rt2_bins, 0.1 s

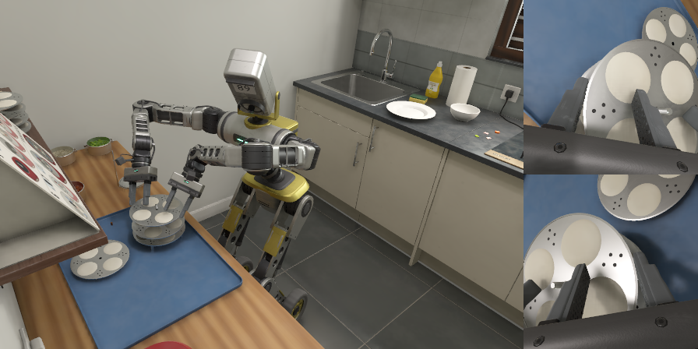R 479 -172 134, 50 42 -75, 32 -90 -29, 48. L 432 -43 133, 66 1 -75, 34 -90 29, 48. Base. Camera 1098 818 931, -68 -51 -52, -61 79 3

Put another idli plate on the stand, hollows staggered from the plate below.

0 128 128 123 128 128 128 149 128 127 123 128 128 128 148 128 128 128
